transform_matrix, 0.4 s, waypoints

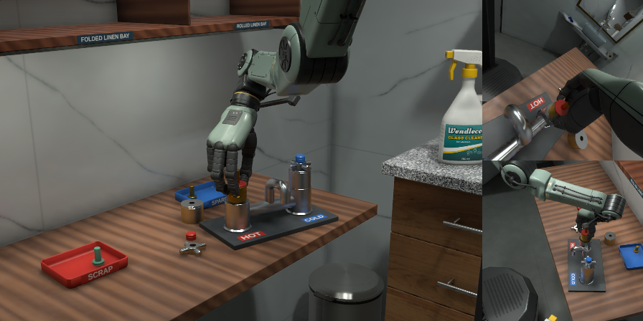R 472 -296 111, 0 0 -100, 3 100 0, 32, tips 19 29 148, 31 81 150, 8 80 149, -13 49 78. Camera -122 720 517, 48 -83 -29, -87 -49 -1
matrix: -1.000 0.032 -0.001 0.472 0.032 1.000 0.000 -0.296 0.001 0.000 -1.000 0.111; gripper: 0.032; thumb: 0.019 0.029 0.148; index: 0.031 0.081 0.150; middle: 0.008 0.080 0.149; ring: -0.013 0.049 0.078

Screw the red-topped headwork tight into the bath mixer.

matrix: -0.828 0.560 0.003 0.472 0.560 0.828 -0.003 -0.296 -0.004 -0.001 -1.000 0.111; gripper: 0.015; thumb: 0.025 0.072 0.132; index: 0.028 0.057 0.143; middle: 0.007 0.060 0.141; ring: -0.013 0.049 0.073
